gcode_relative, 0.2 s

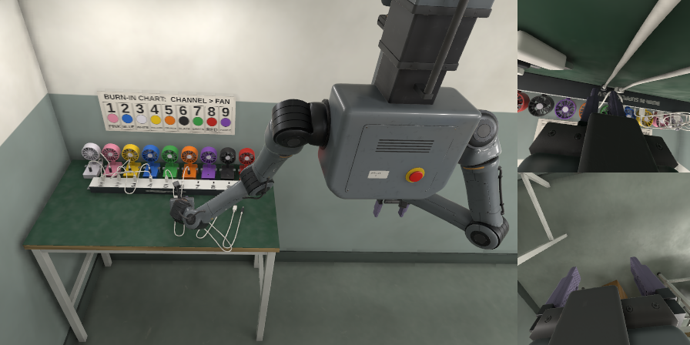R 219 -234 126, 0 0 -100, 0 -100 0, 94. L 392 599 30, 84 8 -54, -9 100 0, 21. Base. Camera -762 420 1133, 77 -9 -63, -7 -100 7

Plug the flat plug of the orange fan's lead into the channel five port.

T2 G91 G1 X8.9 Y0.7 Z-7.2
